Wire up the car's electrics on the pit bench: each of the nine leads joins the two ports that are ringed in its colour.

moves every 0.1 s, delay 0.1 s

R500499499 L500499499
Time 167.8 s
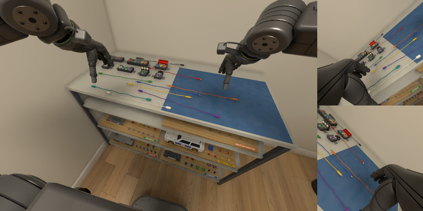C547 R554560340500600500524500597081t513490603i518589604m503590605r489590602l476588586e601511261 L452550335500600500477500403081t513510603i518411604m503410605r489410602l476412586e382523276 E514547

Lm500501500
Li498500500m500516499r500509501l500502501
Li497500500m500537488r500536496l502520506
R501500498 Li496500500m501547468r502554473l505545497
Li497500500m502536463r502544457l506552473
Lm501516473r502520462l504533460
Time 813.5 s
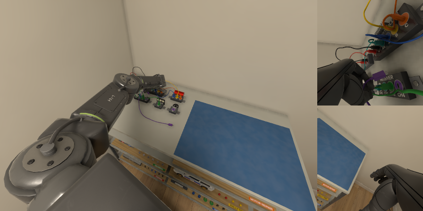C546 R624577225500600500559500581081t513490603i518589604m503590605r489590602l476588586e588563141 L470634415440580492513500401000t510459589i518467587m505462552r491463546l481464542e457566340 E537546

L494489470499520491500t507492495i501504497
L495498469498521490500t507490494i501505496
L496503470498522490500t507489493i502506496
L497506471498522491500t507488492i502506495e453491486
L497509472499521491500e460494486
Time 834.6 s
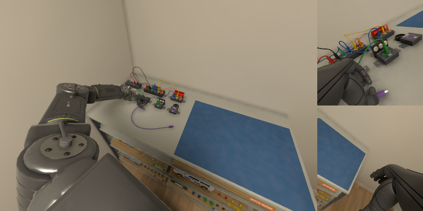C546 R624578226500600500559500581081t513490603i518589604m503590605r489590602l476588586e588563142 L470651396528594480442500418001t515471591i515452592m505464563r492466556l482468550e419571329 E537546

Lt500499499i500501499m500500499r500500499l500499500
L499502498t500499501i500498501m500500501r500500501
L498504497i499496502r500500501l500500501
L496505495
L495504493
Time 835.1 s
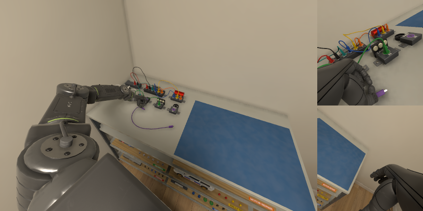C546 R624578226500600500559500581081t513490603i518589604m503590605r489590602l476588586e588563142 L470652395528594480443500418000t515469590i516453591m505464563r492466556l482467550e418572328 E537546

L495503492
L495503492
L495503493t499502501
L495502493
L496502495
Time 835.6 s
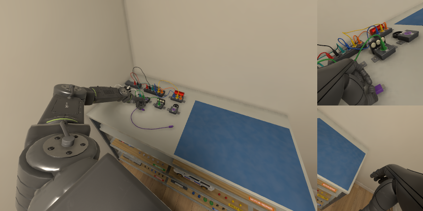C546 R624578226500600500559500581081t513490603i518589604m503590605r489590602l476588586e588563142 L468654392528594480443500418000t515469590i516452591m505464563r492466556l482467550e416571327 E537546

L498502496
hold
L499502499t499502501
hold
hold
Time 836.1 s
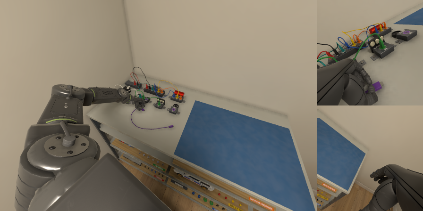C546 R624578226500600500559500581081t513490603i518589604m503590605r489590602l476588586e588563142 L468654392528594480443500418000t515468589i516452591m505464563r492466556l482467550e416571327 E537546

Lt499503502
hold
Lt498503502
hold
Lt498503503
